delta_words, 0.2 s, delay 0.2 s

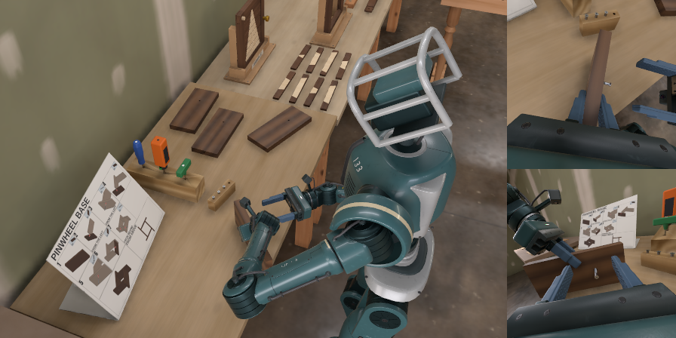R 31 1334 1134, -93 -2 -37, -37 0 93, 72. L -30 1345 1062, -21 82 53, 92 -1 39, 22. Base. Camera 2240, -1 71 71, 100 2 0

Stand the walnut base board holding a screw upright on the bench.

R right 0 L down 3 close 21 B500500500
